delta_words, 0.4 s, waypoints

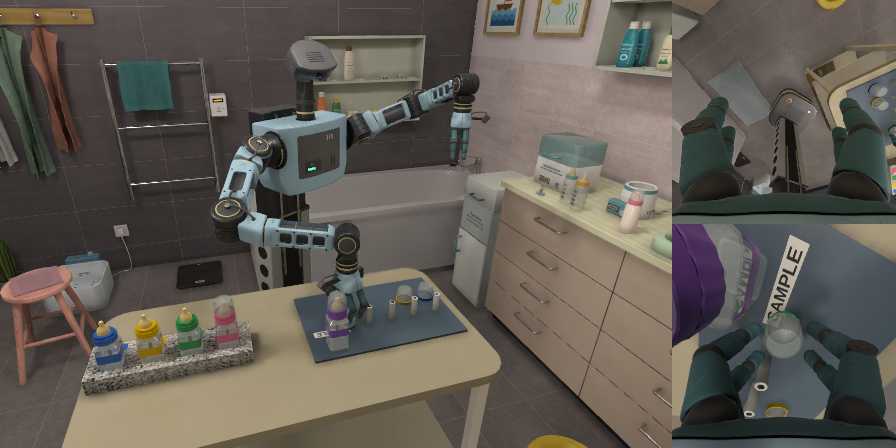R 26 702 944, 0 100 0, -61 0 79, 45, tips 18 -31 131, 19 31 131, -19 31 131, -19 -31 131. L 421 388 1434, 0 100 0, -21 0 -98, 112, tips 19 66 131, 19 -66 131, -19 -66 131, -19 66 131. Base. Camera 757, 0 42 91, 100 0 0

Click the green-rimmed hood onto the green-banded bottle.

R down 23 near 1 tipaway 0 open 1t500500500i500501500m500501500r500499500 B500500500
